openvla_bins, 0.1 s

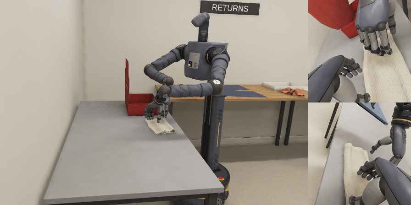R 78 75 1783, -3 97 26, -25 24 -94, 54, tips 15 12 125, 21 81 126, 4 82 126, -13 82 122, -27 84 109. L 6 102 1668, -3 97 26, 56 23 -79, 54, tips 15 -12 124, 21 -82 125, 4 -81 125, -12 -82 122, -27 -84 109. Base. Camera 586, 3 -97 -25

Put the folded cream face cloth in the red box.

129 131 122 129 115 125 144 128 128 128 128 128 128 128 128 128 128 128 128 128 128 128 126 128 134 126 141 132 145 128 128 128 128 128 128 128 128 128 128 128 128 128 128 128 128 128 128
